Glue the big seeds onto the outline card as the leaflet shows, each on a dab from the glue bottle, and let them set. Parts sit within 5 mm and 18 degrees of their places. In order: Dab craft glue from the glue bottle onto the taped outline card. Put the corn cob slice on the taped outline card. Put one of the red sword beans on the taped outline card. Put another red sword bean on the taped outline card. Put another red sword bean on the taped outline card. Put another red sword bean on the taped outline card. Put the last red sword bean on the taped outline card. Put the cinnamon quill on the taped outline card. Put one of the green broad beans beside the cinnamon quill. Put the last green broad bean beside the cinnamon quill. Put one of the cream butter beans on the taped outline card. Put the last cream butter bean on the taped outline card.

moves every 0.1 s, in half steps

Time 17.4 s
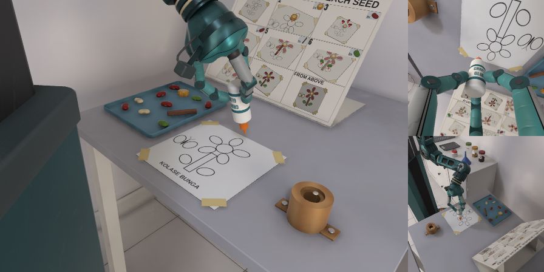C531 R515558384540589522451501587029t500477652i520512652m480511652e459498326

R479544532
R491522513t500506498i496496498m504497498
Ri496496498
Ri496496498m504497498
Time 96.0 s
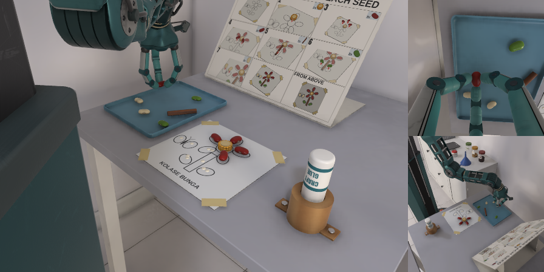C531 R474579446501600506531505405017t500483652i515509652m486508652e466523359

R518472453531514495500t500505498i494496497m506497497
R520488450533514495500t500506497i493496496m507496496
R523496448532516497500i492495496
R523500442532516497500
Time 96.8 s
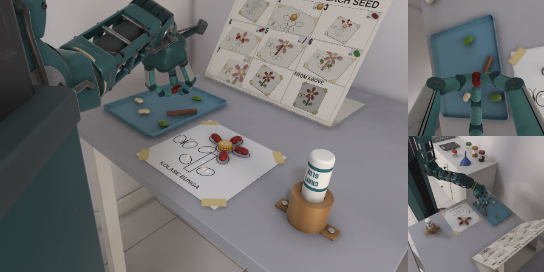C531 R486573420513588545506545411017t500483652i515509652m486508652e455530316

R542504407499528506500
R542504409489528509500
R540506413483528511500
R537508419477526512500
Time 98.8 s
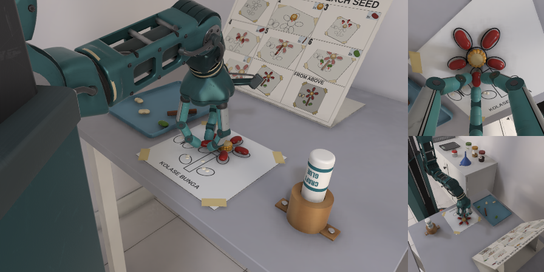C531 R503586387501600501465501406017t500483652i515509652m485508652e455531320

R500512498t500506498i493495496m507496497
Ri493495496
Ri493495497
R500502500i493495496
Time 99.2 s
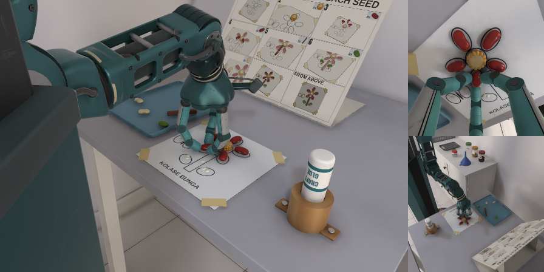C531 R503588387500600500465500406017t500483652i515509652m486508652e455531320

Rt500504498i495496497m505497498
Rt500501499i498499499m502499499
R500500500t500499500i501500500m499500500
Rt500498500m499501500
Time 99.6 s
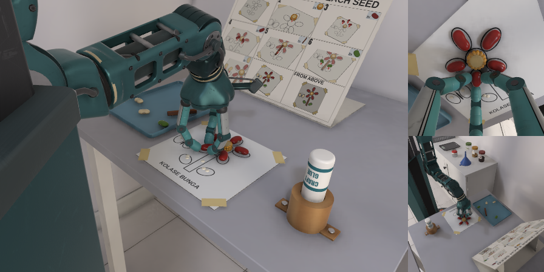C531 R503588387500600500465500406019t500482652i516509652m485509652e455531320

Rt500498500i501501500m498501500
Rt500497500i502501500m498501500
Rt500497500i503502500m497502500
hold
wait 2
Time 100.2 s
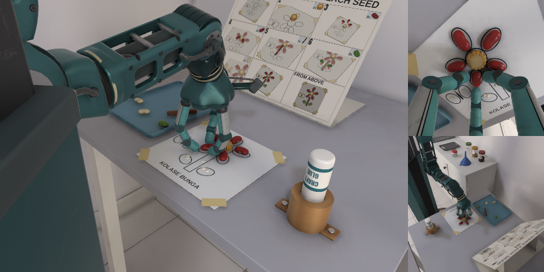C531 R503588387500600500465500406026t500479652i519511652m482511652e455531320

R500498500
R500496500
R500494500t500499500
R498484500
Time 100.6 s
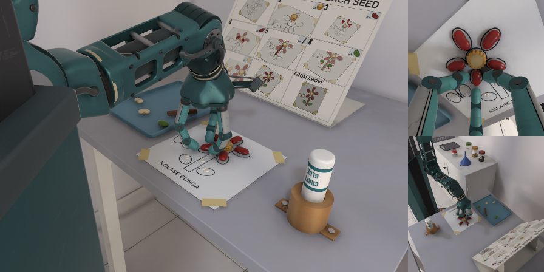C531 R503587387500600500465500406027t500478652i519511652m481511652e455531320

R498472502502498498500m499501500
R495460508508494495500
R491452511517490491500
R487458515521486488500
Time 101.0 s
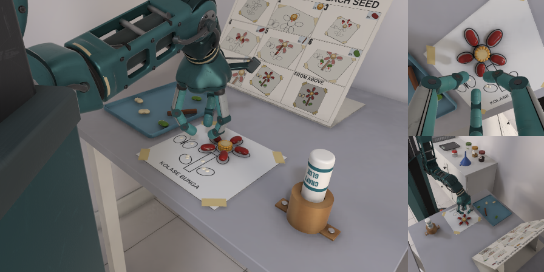C531 R502578389505600508470509405028t500478652i519511652m480511652e453530318

R486470517521486484500
R486480519521486484500
R488488517521486484500
R493494509
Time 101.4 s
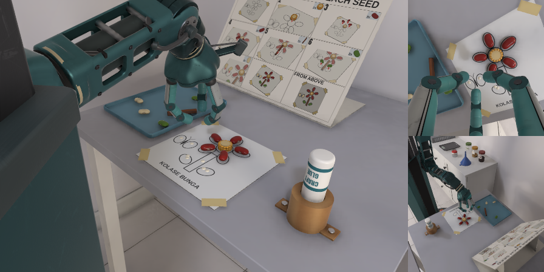C531 R500574393514596524482526405028t500478652i519511652m480511652e448529311

R498498504504498496500
hold
hold
Rt500499501i501500501m500500501
Rt500491503i508505503m492504503
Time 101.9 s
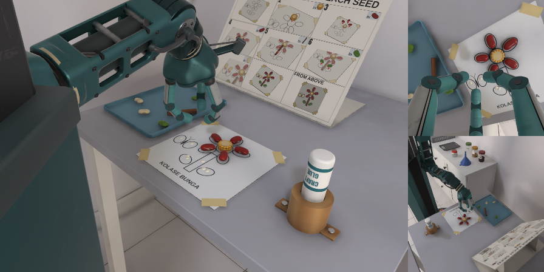C531 R500574394515596525482527405029t500477652i520511652m480511652e448529310

Rt500472506i525514506m475514506
Rt500451503i542524503m458524503
Rt500453498i544525497m456525497
Rt500468494m470517494
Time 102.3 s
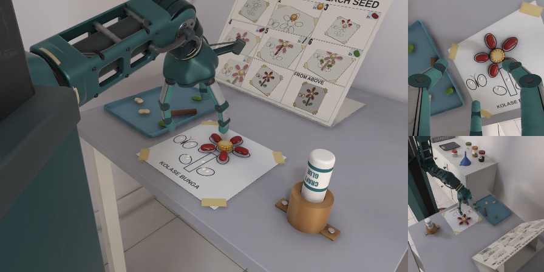C531 R500574393515596525482527405119t500431657i558534658m442534658e448529310

Rt500485495
hold
Ri502501499
hold
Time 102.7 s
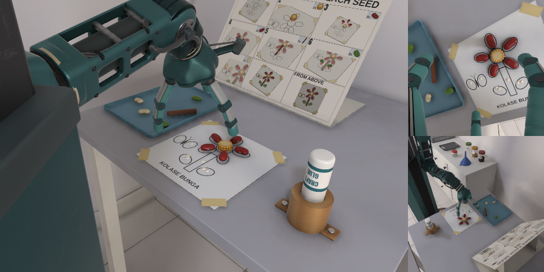C531 R500574393515596525482527405148t500416652i572542653m428542653e448529310

hold
R496502504502496500500t500506501i498499500m502499500
R493502509504492498500t500512501i493496500m507496500
R491504513504492496500t500513500i490494500m510494500
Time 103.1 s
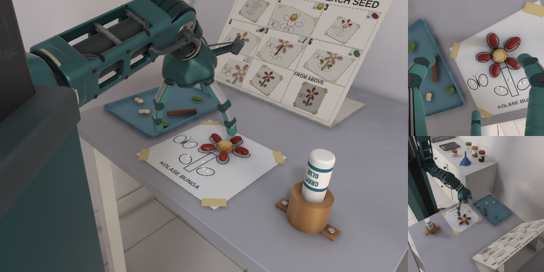C531 R499574394515595526485529405142t500422653i569540653m431540653e448529310

R491504515504492496500t500509499i491495499m509495499
R491504515504490496500t500505499i491495499m509495499
R491502515504490496500t500504500i491495500m510494500
R489504515504490498500t500505500i490494500m511494500
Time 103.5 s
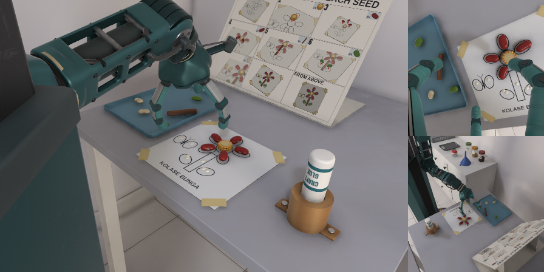C531 R497575398516594530492532405116t500432652i557533652m443533652e448529310

R491504515504490498500t500506500i489494500m511494500
R490504517502490496500t500508500i490494500m510494500
R488504517502490496500t500508500i490494500m511494500
R488504517502490498500t500508500i490494498m511494497
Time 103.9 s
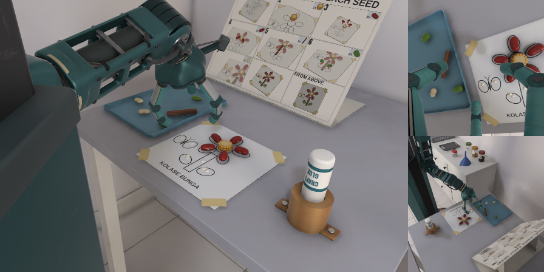C531 R495576401516593533499533406094t500440652i546527652m455526652e449529310

R490504517502490498500t500508500i490494493m510494492
R488504519500490498500t500509500i490494489m510494487
R488504517500490498500t500510500i489494487m511494488
R488504517498490498500t500512494i490494491m510494492
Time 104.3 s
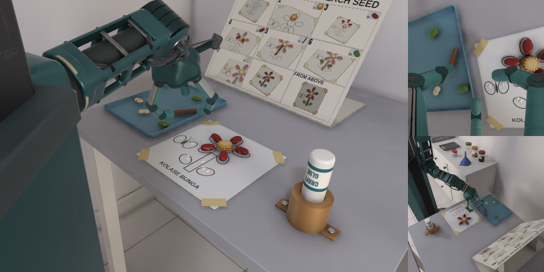C531 R492577405514593535507534406061t500452652i530518641m471517640e451530312

R490504517498490498500t500512489i491495495m509495496
R490504519498490498500t500512485i492495498
R488504517498490500500t500511490i495497499m505497500
R490502517496490500500t500509495i497498500
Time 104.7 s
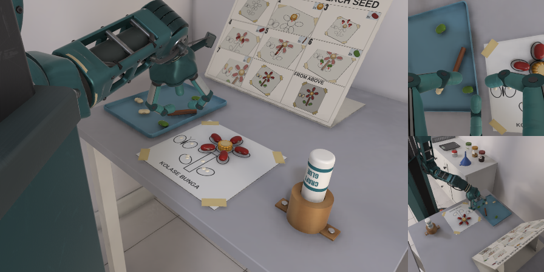C531 R490577408514593534514533406038t500467639i521512637m479512636e453530315

R490502517496490500500t500507499
R490504517494490499500t500505500
R490504517494490499500t500502501
R491504515494492499500t500503500
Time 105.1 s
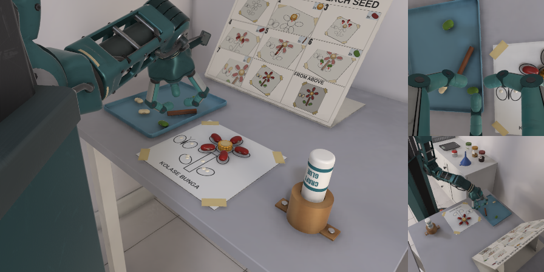C531 R488578412512594532521529407029t500476637i519511637m481511637e456531319

R491502515494492501500
R491502513494492501500
R493502513494492501500
R493504513494492501500
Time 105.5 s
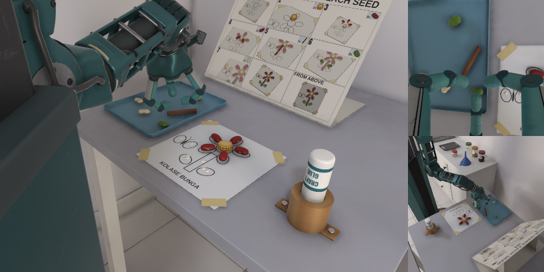C531 R486579415509596528527524407027t500478637i519511637m481511637e458531323

R493502513494492501500
R493502511494494501500
R495502510494494501500
R497500506
